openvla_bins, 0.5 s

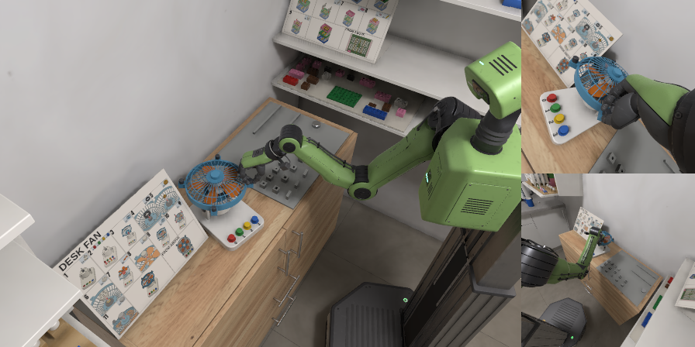R -30 22 1403, -7 67 74, -99 -16 5, 5, tips 14 38 124, 24 57 124, 6 58 124, -11 43 55. Base. Camera 2041, 1 -67 -74

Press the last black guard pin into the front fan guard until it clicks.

127 117 118 128 128 128 26 125 107 137 130 139 131 128 138 132 128 128 128 128 128 128
